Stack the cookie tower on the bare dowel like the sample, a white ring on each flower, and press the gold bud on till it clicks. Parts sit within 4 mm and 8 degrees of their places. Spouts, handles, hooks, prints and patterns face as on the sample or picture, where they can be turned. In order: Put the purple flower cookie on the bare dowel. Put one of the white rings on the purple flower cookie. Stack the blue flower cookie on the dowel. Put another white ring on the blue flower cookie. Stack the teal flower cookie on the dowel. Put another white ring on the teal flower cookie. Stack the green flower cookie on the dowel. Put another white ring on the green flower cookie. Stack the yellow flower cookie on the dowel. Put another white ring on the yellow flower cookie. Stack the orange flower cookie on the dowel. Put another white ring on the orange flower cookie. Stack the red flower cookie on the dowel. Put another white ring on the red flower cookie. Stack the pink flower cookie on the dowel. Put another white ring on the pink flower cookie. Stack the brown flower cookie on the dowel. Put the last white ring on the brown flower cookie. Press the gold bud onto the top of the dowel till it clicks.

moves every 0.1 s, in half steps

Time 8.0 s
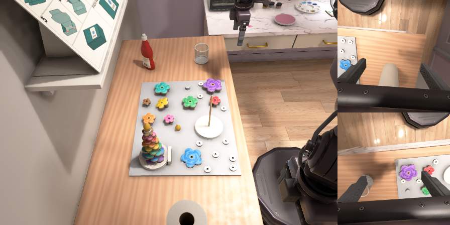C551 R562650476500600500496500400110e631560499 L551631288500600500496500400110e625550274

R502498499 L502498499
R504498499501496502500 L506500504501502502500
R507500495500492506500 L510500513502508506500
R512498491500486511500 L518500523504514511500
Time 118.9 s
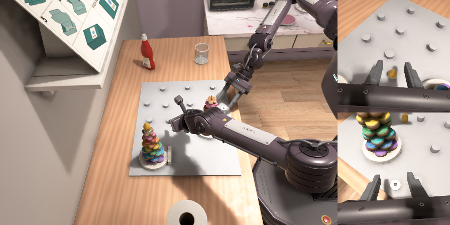C551 R545700424444571457439500579053e624620511 L491695401467571562588500547043e566620308

R501518497500500500500
R501522497
R500522500
R500520500
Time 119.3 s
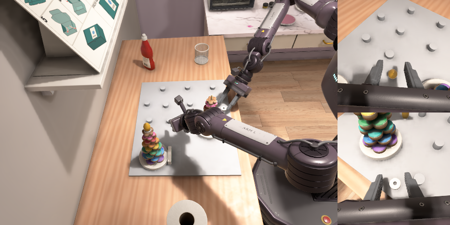C551 R544705424444571457439500579043e622621510 L491695401467571562588500547043e566620308

R502518499
R504516499
R501512497
R501508497
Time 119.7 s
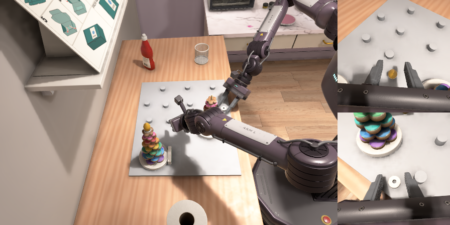C551 R544708423444571457439500579043e620622509 L491695401467571562588500547043e566620308

hold
R502500499
hold
hold
R502498499500500500477
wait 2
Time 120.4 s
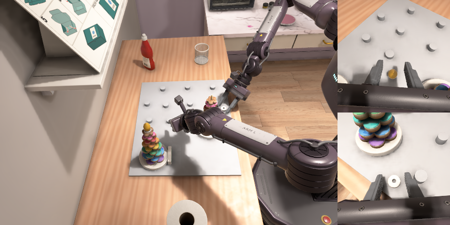C551 R544709424444571457439500579043e620622509 L491695401467571562588500547043e566620308

hold
hold
hold
R501496497
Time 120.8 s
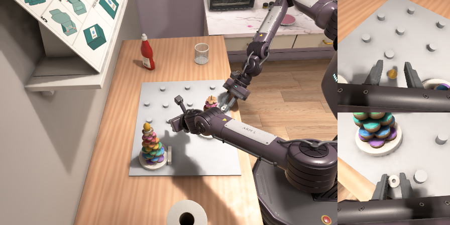C551 R544709424444571457439500579023e620622509 L491695401467571562588500547043e566620308

R501482497
R501462497500500500495
R499436492
R492414486
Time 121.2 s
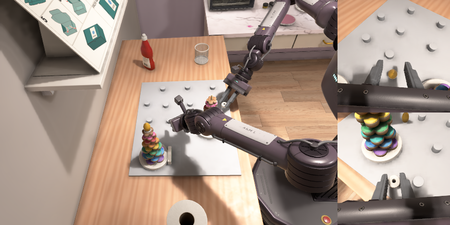C551 R544699423444571457439500579023e623620510 L491695401467571562588500547043e566620308

R486406480
R481406473
R479406469
R479406468
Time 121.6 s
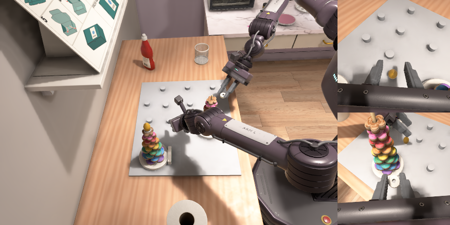C551 R539678417444571457439500579023e620615509 L491695401467571562588500547043e566620308

R477408464
R472410462e449454473
R465420456e444448466
R462432448
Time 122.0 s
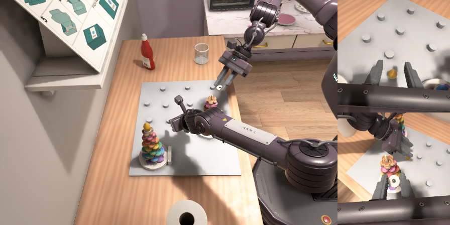C551 R532659408444571457439500579023e610605504 L491695401467571562588500547043e566620308

R462454446
R466478451
R475494463
R484500476
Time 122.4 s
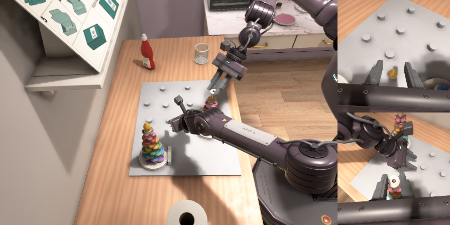C551 R525655398444571457439500579023e599600495 L491695401467571562588500547043e566620308

R494500490
hold
hold
R502506499 L504512499
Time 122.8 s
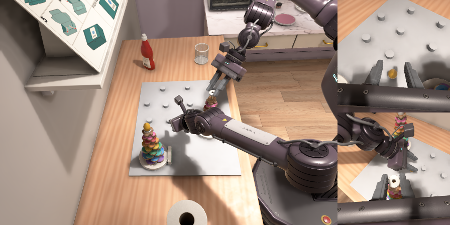C551 R525655398444571457439500579023e598599494 L491695401467571562588500547043e566620307

R503514501 L504526499
R503520501 L504536499
R502520499 L503538501
R502518499 L504538499
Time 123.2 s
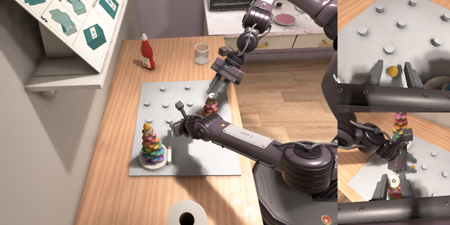C551 R524660398444571457439500579023e597601494 L491704401467571562588500547043e566624309

R502516499 L502530499501500502500
R504516499 L504522499
R504512499 L502516499
R502506499 L502510499
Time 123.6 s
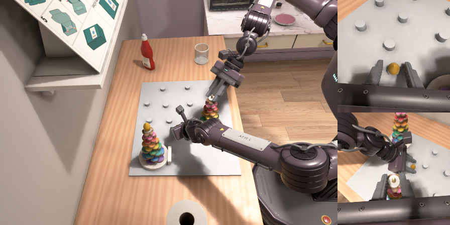C551 R525663398444571457439500579023e597603495 L491709401467571562588500547043e566628310

hold
hold
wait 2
L501496497
hold
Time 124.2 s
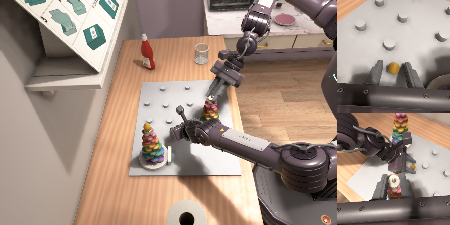C551 R525663398444570456439500579023e597603495 L491709401467571562588500547043e566628310

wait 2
R502502499502500499517 L501498497500500500460
L501498497500500500460
L502498499500500500460
L502498499
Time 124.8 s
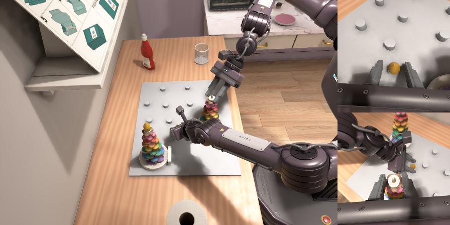C551 R524663398444571457439500579039e597603495 L491709401467571562588500547040e566628310

L502498499500500500460
hold
hold
hold
R508492503 L504488499
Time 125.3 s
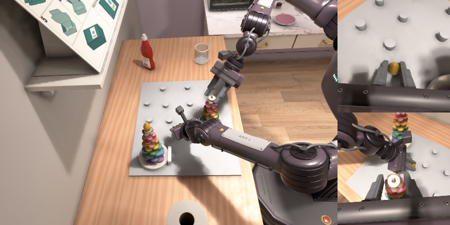C551 R525663398444571457439500579040e597603494 L491709401467571562588500547022e566628310

R520482513 L504472499
R530476531 L506448493
R535474551e557502540 L513422489
R532480571e575510548 L518406480e506444465
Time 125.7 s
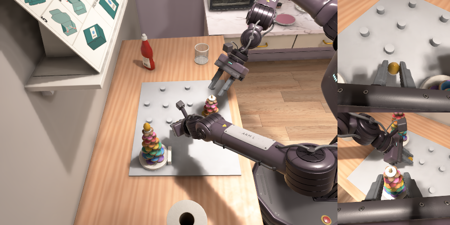C551 R530659405444571457439500579040e605603500 L492698400467571562588500547022e567622306

R525490591 L528406474500498500500
R519498602500500500500 L535410475500496500500
R517500603 L542410488
R518502594 L548410501500498500500
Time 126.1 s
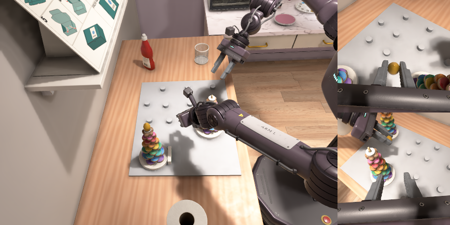C551 R534658427444570457439500579040e626611511 L500678395465571562587501549022e571610295

R514500580 L554414511500496500500
R511500560 L558418516
R507500540 L562424516499498498500
R504500522 L563440514499498498500e512466493
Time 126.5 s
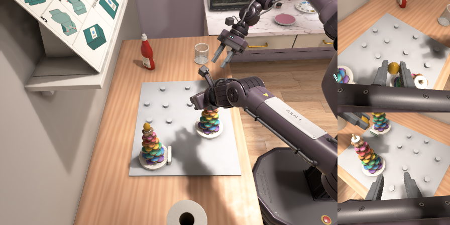C551 R536658442444571457439500579040e637616513 L512659399464571561586501551022e575601291

L564462509502498499500e512476491
L555482504502498499500
L540496499500498500500
L523500499
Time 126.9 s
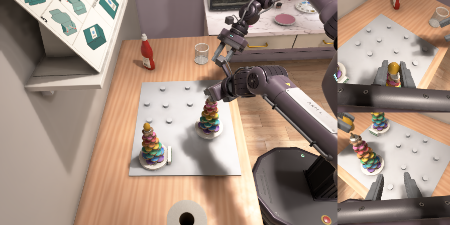C551 R536658443444571457439500579040e638616513 L524655401463571560585500553022e577598289

L511500500
hold
hold
hold
hold
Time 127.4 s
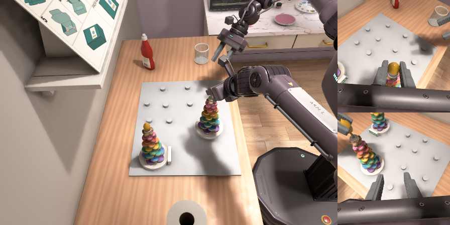C551 R536659443444571457439500579040e638616513 L525655401463571560585500553022e577598289

L501508497
L501516497
L501518497
L501514497
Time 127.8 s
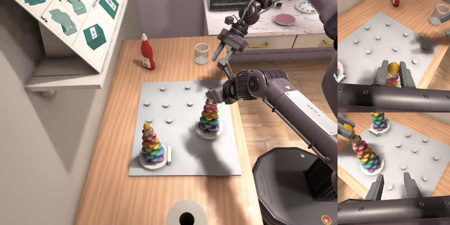C551 R536658443444571457439500579040e638616513 L525658401463571560585500553022e576600289

L501512497
L501512497
L501510497
L501512497
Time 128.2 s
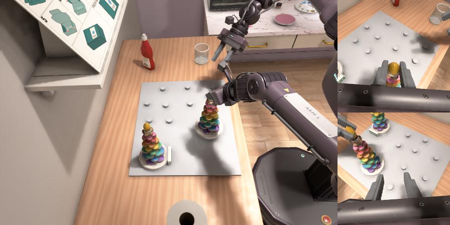C551 R536658443444571457439500579040e638616513 L525659401463570560585500553022e576600289

hold
hold
L501506497
L501500497
hold
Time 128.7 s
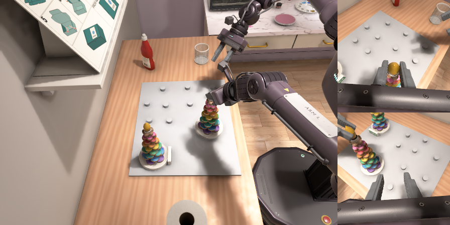C551 R536659443444571457439500579040e638616513 L525659401463571560585500553022e576600289

hold
hold
L501500497500500500538
hold
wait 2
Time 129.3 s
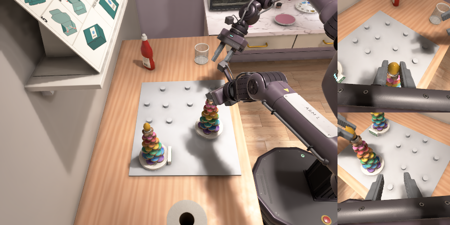C551 R536658443444571457439500579040e638616513 L525660401463571560585500553030e576600289

hold
hold
L502496499
hold
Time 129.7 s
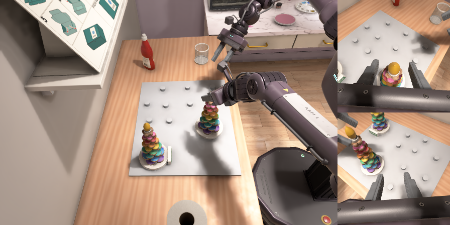C551 R536658443444571457439500579040e638616513 L525660401463571560585500553060e576600289

L503496497
L509488484
L516478470
L521474451500496500500
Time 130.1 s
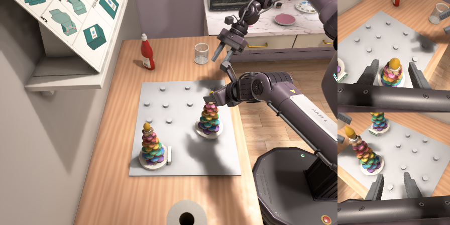C551 R536659443444571457439500579040e638616513 L527657396462571560585500553060e578600286

L522478431500492500500
L519486413500486500500e551502437
L514496398500480500500e560508434
L510500393500478500500e566516433
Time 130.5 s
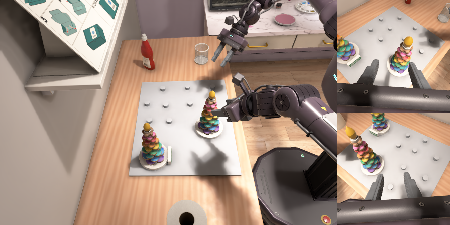C551 R536658443444571457439500579040e638616513 L530654376455570555578500563060e590600272

L510502395500480500500e568524439
L510500410500482500500e562524450
R502498499 L507500426500484500500e554518462
L506500448499490498500
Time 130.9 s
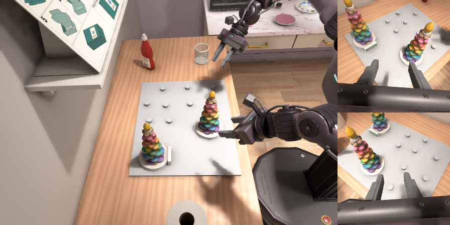C551 R536658443444571457439500579040e638616513 L532654358448570549569500573060e605605260

L505500468499494498500
L502500484
L502500495
hold
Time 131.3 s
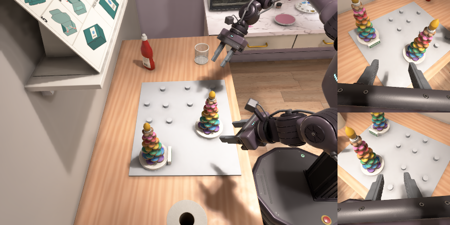C551 R536658443444571457439500579040e638616513 L533655355448571548567500574060e608607258

hold
hold
hold
hold
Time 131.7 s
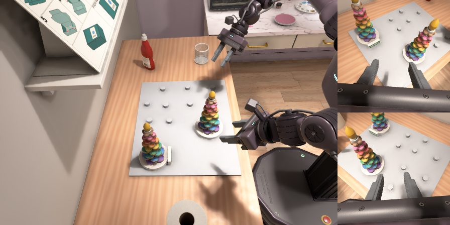C551 R536658443444571457439500579040e638616513 L533655355448571548567500574060e608607258

hold
hold
hold
hold
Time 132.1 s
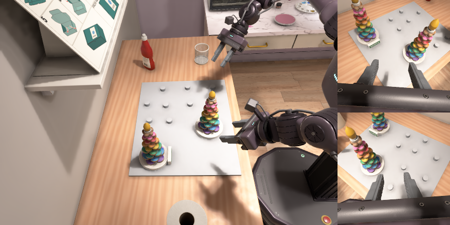C551 R536658443444571457439500579040e638616513 L533655355448571548567500574060e608607258

done
